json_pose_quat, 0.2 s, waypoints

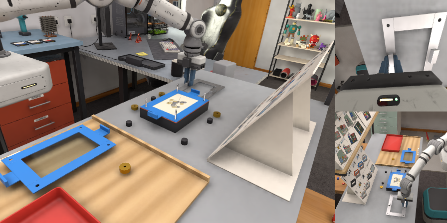R 494 611 20, 0 1 -100, 100 -10 0, 13. Base. Camera 881 -238 369, -44 77 -47, 85 52 6
{"arm": {"position": [0.494, 0.611, 0.020], "rotation": [0.002, -0.740, -0.672, -0.001], "gripper": 0.013}, "base": [0.000, 0.000, 0.000]}

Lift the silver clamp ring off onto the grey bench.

{"arm": {"position": [0.494, 0.611, 0.018], "rotation": [0.001, -0.740, -0.672, -0.003], "gripper": 0.007}}
